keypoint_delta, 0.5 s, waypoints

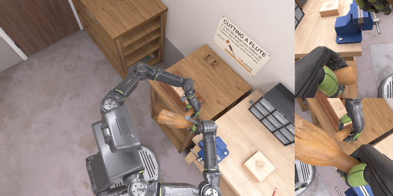R 227 1208 339, -32 90 -29, 34 39 85, 0, tips 15 47 121, 22 48 125, 5 43 122, -13 47 122, -27 47 109. L 240 1304 478, -29 92 -28, -85 -11 52, 29, tips -6 -22 121, 21 -65 125, 5 -68 125, -11 -71 122, -28 -69 110. Base. Camera 2278, -2 91 42, 100 2 0

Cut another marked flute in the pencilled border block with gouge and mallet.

R502498499495500502495500502t508536476i495467477m501493496l501499499 L534556482522508514494504525t512465490i499514495m500510496r500504499l502504500 B500500500
